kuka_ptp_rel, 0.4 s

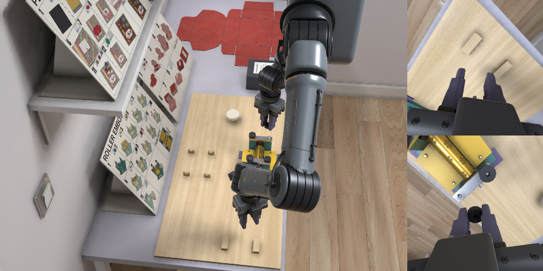R joints -18 32 -60 117 9 -81 -2, 119 -91 159, 0 0 -100, 85 -52 1, 22. L joints -2 63 -64 111 -31 -46 -139, 153 305 117, 0 0 -100, 87 50 1, 32. Torso joints 786. Base. Camera 108 1310 1498, 12 -70 -71, -99 -14 -3

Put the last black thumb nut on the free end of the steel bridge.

R: PTP_REL {A1 5.98, A2 -2.53, A3 -7.13, A4 -2.81, A5 -0.90, A6 -2.20, A7 0.85}
R: GRIP(0.0)
